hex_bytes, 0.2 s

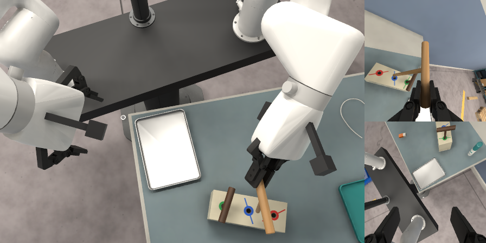R -174 565 173, 38 92 12, -28 24 -93, 89. L 143 605 91, -39 57 -73, -80 -59 -4, 15. Camera 1698, 0 95 30, 100 0 0

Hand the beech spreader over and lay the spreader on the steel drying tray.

87A7DF82284B85E76600079484D7B48057DF9CAFF4
